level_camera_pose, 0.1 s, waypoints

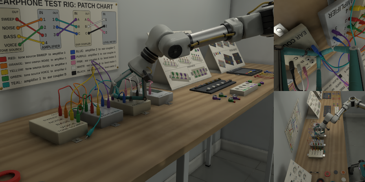R -87 287 965, -59 80 10, -79 -60 12, 6, tips 0 -10 163, 9 4 164, -9 3 165. Base. Camera 318, 0 25 97, 100 0 0
R478572491441580510421440512006t500500500i500500500m500500500 B500500500

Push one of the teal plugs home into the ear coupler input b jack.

R479574491442581509420441513000t500506496i484492493m516493491
